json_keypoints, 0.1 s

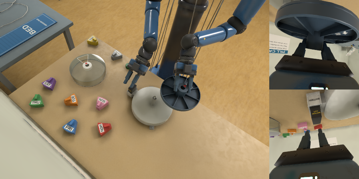R 461 -228 905, 74 -26 -62, 32 95 0, 30. L 469 33 986, 81 13 -57, -16 99 -1, 51. Base. Camera 953 -114 1677, -51 -8 -85, -27 96 7
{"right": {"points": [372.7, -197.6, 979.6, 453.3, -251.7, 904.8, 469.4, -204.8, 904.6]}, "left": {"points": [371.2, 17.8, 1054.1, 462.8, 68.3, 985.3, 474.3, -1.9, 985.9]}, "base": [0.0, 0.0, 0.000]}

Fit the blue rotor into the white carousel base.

{"right": {"points": [373.4, -200.4, 978.7, 454.0, -254.2, 903.6, 470.0, -207.3, 903.6]}, "left": {"points": [371.8, 14.6, 1054.3, 464.1, 60.5, 985.6, 474.1, 0.2, 986.0]}, "base": [7.1, -45.9, 0.047]}
